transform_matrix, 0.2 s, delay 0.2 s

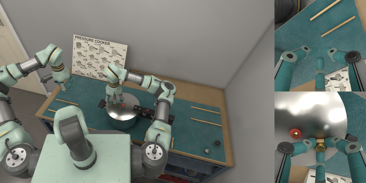R 453 -55 167, 0 0 -100, 41 91 0, 17, tips 0 -16 146, 15 8 146, -14 9 146. L 498 223 226, 0 0 -100, 30 95 0, 13, tips 0 15 147, 12 -7 146, -13 -8 147. Base. Camera -151 -113 976, 64 -7 -76, -3 -100 7
right matrix: -0.912 0.410 -0.001 0.453 0.410 0.912 0.002 -0.055 0.002 0.001 -1.000 0.167; gripper: 0.017; thumb: 0.000 -0.016 0.146; index: 0.015 0.008 0.146; middle: -0.014 0.009 0.146
left matrix: -0.954 0.299 -0.001 0.498 0.299 0.954 -0.002 0.223 0.001 -0.002 -1.000 0.226; gripper: 0.013; thumb: 0.000 0.015 0.147; index: 0.012 -0.007 0.146; middle: -0.013 -0.008 0.147
base: 0.000 0.000 0.000

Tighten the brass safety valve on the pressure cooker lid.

right matrix: -0.910 0.414 -0.001 0.453 0.414 0.910 0.002 -0.055 0.002 0.001 -1.000 0.168; gripper: 0.023; thumb: 0.000 -0.020 0.146; index: 0.018 0.010 0.146; middle: -0.018 0.010 0.146
